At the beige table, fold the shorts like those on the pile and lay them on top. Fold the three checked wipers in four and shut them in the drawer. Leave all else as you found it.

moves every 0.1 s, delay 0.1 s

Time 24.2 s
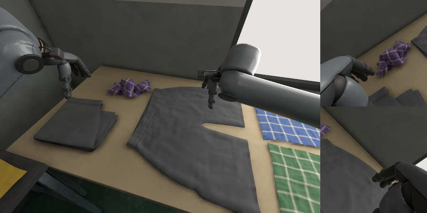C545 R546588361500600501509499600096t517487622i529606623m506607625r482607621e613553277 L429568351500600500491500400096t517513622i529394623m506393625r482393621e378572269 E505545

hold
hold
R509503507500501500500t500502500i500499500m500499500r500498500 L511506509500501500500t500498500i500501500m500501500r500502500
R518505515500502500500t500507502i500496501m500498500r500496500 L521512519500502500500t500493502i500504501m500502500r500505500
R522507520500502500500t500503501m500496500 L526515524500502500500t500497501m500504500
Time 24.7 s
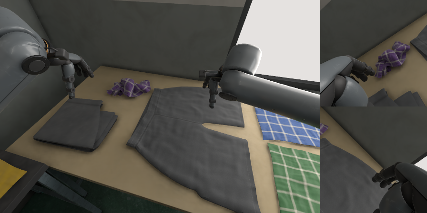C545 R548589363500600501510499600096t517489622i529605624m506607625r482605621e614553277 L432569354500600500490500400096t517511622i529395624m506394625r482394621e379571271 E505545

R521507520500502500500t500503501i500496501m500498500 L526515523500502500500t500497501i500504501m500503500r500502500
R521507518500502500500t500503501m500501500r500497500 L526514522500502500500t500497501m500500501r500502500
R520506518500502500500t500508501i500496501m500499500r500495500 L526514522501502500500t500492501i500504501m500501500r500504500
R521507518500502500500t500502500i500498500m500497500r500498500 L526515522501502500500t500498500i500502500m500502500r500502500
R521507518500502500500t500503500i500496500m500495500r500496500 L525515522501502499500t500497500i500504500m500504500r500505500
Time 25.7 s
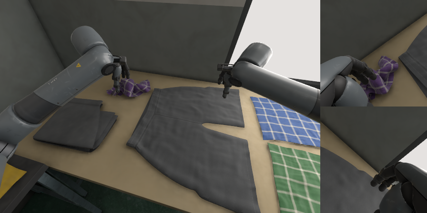C545 R571596383500600500518500598079t517499624i528594625m506596625r483594621e612556278 L459585378500600500483500401079t517500624i528406625m506403625r483406621e395574294 E505545

R521506519500502500500t500504500m500499500r500496500 L525514522501502500500t500497500i500504500m500505500r500504500
R521506518500502499500t500514500i500493500m500496500e494499508 L526515522500502500500m500505500
R521506518501502499500t499503500i500497500m500495500r500496500 L526515522500502499500t499498500i500504500m500505500r500504500
R520506518501502500500t500501500i500497500m500495500 L525514522501502499500t499498500m500505500
R520507518500503500500t500501500i500499500m500499500r500496500 L525514522501502500500i500504500m500505500r500504500
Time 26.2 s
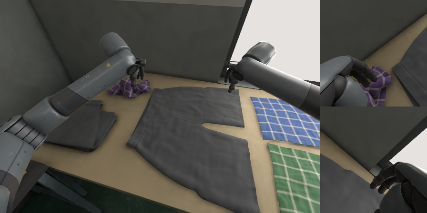C545 R582599393500600500521500598063t517509624i527587625m506589625r484588621e609556282 L473593390500600499479499402069t517497624i527412625m506411625r484412621e408575303 E505545

R520506518t500511499i500494500m500498500r500497500 L525514522501502500500i500503500r500503500
R521505519500502500500t500502500i500497500m500495500r500496500 L525514523501502500500t500495500i500504500m500504500r500505500
R521505519501502500500t500500499i500497500r500497500 L525514523501502500500t501500500i500500499m500501500r500503500
R520506518501502500500t500499500i500497500m500495500r500495500 L525514522500502500500t501492500i500504500m500503500r500504500
R520506518500502500500i500499500m500500499 L525514522500502500500t500499500m500504500
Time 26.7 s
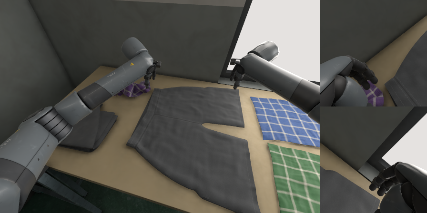C545 R593603403500600500525500597055t517512623i527583625m506584625r484583621e603558288 L487600403500600500475500403061t517494624i527416624m506416625r484417621e423575310 E505545

R519505517500502499500t500509500i500496500m500498500r500498500 L523513521501502499500t500498499i500504500
R512503511t500501500i500499500m500499500 L514508513t500498500r500501500
Rt500507499i500495499m500497500 L505502504t500497500
Rt500497500i500500499m500498500 Lt500497500i500502500m500501500
R500499499i500501500 Lt500490499i500506500m500503499
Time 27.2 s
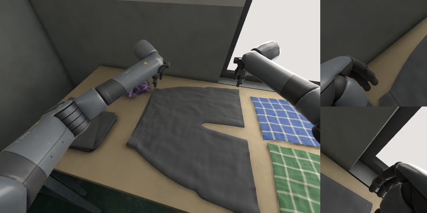C545 R599605408500600500527500596045t517518623i526578625m506581624r484580621e596558294 L495605410500600500473500404052t517489624i527420625m506420625r484419621e435572314 E505545

Lt499500500i500500501m500500499
Rt500498500 Lt500501500i500498500m500499500
L499501500t500503500
R500500499
L500500500i500499500
